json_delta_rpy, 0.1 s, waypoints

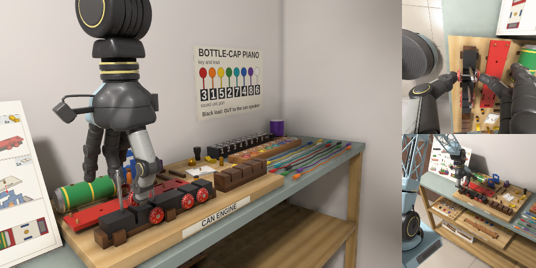R 666 248 115, 7 0 -100, 99 12 7, 45, tips 0 -36 175, 30 99 175, 0 32 177, -30 108 171. Camera 229 402 280, 80 -57 -19, -59 -81 -6

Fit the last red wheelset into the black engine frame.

{"arm": {"position": {"x": -0.3, "y": 0.5, "z": -4.8}, "rotation": {"roll": 0.3, "pitch": -0.8, "yaw": 0.6}, "grip": 0.20, "thumb": {"thumb_x": 0.0, "thumb_y": 25.5, "thumb_z": -8.0}, "index": {"index_x": 0.0, "index_y": 0.7, "index_z": -0.3}, "middle": {"middle_x": 0.0, "middle_y": -36.6, "middle_z": -14.0}, "ring": {"ring_x": 0.0, "ring_y": 1.1, "ring_z": -0.9}}}
